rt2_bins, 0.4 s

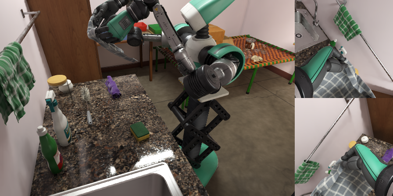R 559 -78 631, 60 71 -38, 60 -71 -37, 0, tips 14 42 125, 22 48 125, 3 48 126, -13 47 121, -28 49 109. L 562 108 630, 60 -70 -38, -59 -71 38, 0, tips 16 -41 125, 22 -51 126, 7 -49 125, -13 -47 121, -27 -49 110. Base. Camera 626 851 826, -27 -78 -57, -94 33 -1

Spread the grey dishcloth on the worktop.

0 115 128 85 127 162 128 255 128 128 128 128 128 128 128 128 128 128 128 128 128 128 128 113 127 86 127 162 127 255 128 128 128 128 128 128 128 128 128 128 128 128 128 128 128 128 128 128
